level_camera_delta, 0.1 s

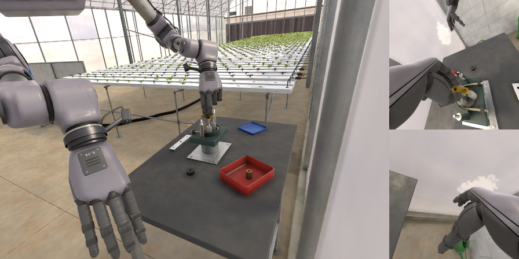R -148 279 269, 0 100 0, 56 0 -83, 96, tips 15 -12 123, 26 105 124, 5 106 125, -16 106 122, -40 102 103. L 24 248 700, 1 100 -1, 2 1 100, 15, tips 15 -32 124, 22 -62 125, 5 -62 125, -12 -42 56, -28 -40 51. Camera 412, -3 41 91, 100 8 0

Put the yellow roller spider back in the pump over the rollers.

R500500500 L500512500500500500485t500494499i500504499m500504499r500500500l500501500
